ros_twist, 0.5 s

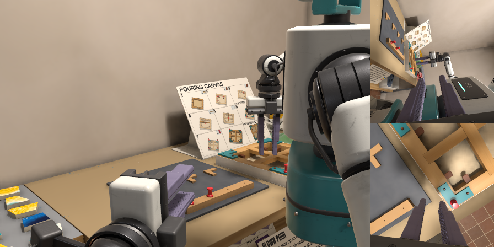R 220 -421 111, -1 1 -100, -96 -28 1, 28. L 269 227 250, 0 -100 0, 1 0 100, 30. Base. Camera 104 704 458, 31 -92 -23, -95 -32 -2

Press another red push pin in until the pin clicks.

right_twist: {linear: {x: 0.125, y: 0.182, z: 0.001}, angular: {x: -0.01, y: 0.01, z: 0.19}}
right_gripper: {position: 0.028}
left_twist: {linear: {x: 0.000, y: 0.000, z: 0.000}, angular: {x: 0.00, y: 0.00, z: 0.00}}
left_gripper: {position: 0.030}
cmd_vel: {linear: {x: 0.000, y: 0.000}, angular: {z: 0.000}}
